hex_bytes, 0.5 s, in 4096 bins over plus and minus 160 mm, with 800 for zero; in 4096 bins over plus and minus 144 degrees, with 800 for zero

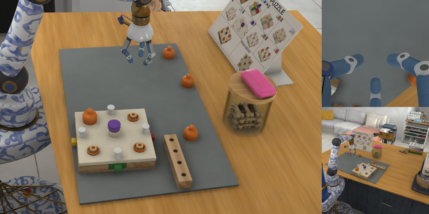R 14 1019 1477, 2 100 2, 94 -3 35, 43, tips 0 -29 147, 25 15 147, -26 15 146. Base. Camera 1152, 6 64 77, 100 -9 0

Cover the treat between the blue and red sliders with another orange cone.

BCFCB18417F47FB7A3B35800800800800800800800800800800800800
